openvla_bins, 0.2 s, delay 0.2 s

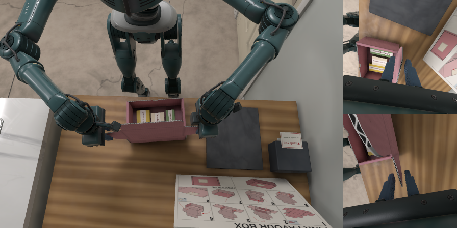R -208 65 752, 18 29 94, 7 95 -31, 23. L 91 43 752, -12 32 94, 7 95 -31, 23. Base. Camera 920, -3 -32 -95

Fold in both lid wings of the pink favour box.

128 128 128 128 128 128 40 128 128 128 128 128 128 39 128 128 128
